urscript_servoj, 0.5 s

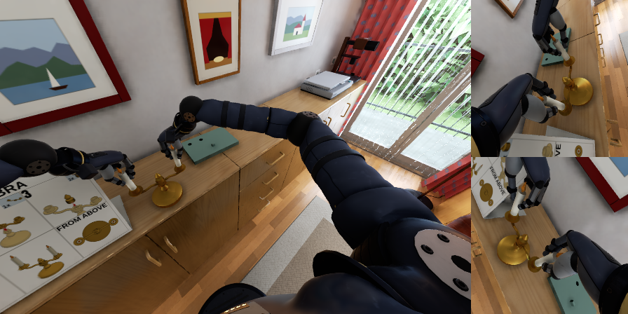R joints 83 24 -80 86 76 -59 11, 599 12 185, 1 0 -100, 62 79 1, 12, tips 15 32 124, 25 59 125, 6 60 125, -10 43 56, -22 42 51. L joints 110 53 -115 108 86 -41 18, 552 174 187, 2 0 -100, -77 64 -1, 12, tips 16 -31 124, 24 -58 125, 6 -57 125, -10 -43 56, -22 -42 51. Torso joints 793. Base. Camera 125 -32 597, 65 -28 -71, -39 -92 0
servoj([1.4487, 0.4168, -1.4042, 1.4986, 1.3300, -1.0338, 0.1874]) # right
rq_move(223) # right
set_thumb([0.015, 0.032, 0.124]) # right
set_index([0.025, 0.059, 0.125]) # right
set_middle([0.006, 0.060, 0.125]) # right
set_ring([-0.010, 0.043, 0.056]) # right
set_little([-0.022, 0.042, 0.051]) # right
servoj([1.9112, 0.9265, -2.0158, 1.8883, 1.5062, -0.7128, 0.3089]) # left
rq_move(223) # left
set_thumb([0.016, -0.031, 0.124]) # left
set_index([0.024, -0.058, 0.125]) # left
set_middle([0.006, -0.057, 0.125]) # left
set_ring([-0.010, -0.043, 0.056]) # left
set_little([-0.022, -0.042, 0.051]) # left
set_torso([0.793])
set_base([0.000, 0.000, 0.0000])

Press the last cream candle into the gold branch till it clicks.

servoj([1.4507, 0.4158, -1.4025, 1.4960, 1.3317, -1.0349, 0.1860]) # right
rq_move(166) # right
set_thumb([0.015, 0.018, 0.124]) # right
set_index([0.025, 0.073, 0.125]) # right
set_middle([0.006, 0.073, 0.125]) # right
set_ring([-0.010, 0.041, 0.060]) # right
set_little([-0.022, 0.041, 0.052]) # right
servoj([1.9122, 0.9261, -2.0143, 1.8853, 1.5080, -0.7137, 0.3071]) # left
rq_move(166) # left
set_thumb([0.016, -0.018, 0.125]) # left
set_index([0.025, -0.072, 0.125]) # left
set_middle([0.007, -0.073, 0.125]) # left
set_ring([-0.010, -0.041, 0.060]) # left
set_little([-0.021, -0.040, 0.054]) # left
set_base([0.000, 0.000, -0.0001])
